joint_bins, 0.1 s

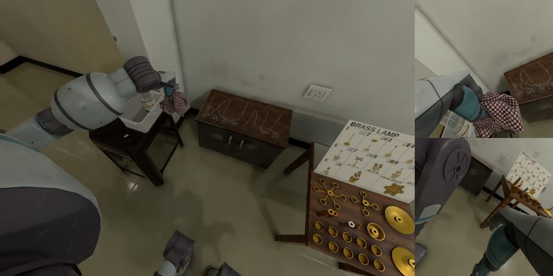R joints -32 17 3 116 -9 -12 26, 107 -303 341, 1 0 -100, 100 0 1, 119, tips 21 -14 152, 30 130 154, 6 130 155. L joints 31 58 -2 126 24 -78 55, 631 451 699, 9 5 -100, -91 -40 -10, 0, tips 21 -46 154, 30 -64 155, 6 -60 153. Torso joints 280. Base. Head 30 58. Camera 237 34 1214, 46 26 -85, 50 -87 0

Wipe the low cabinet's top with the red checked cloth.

128 128 128 128 128 128 128 255 128 128 128 128 128 128 128 128 128 128 128 128 128 128 128 128 0 128 128 128 128 128 128 128 128 128 128 128 128 128 128 128
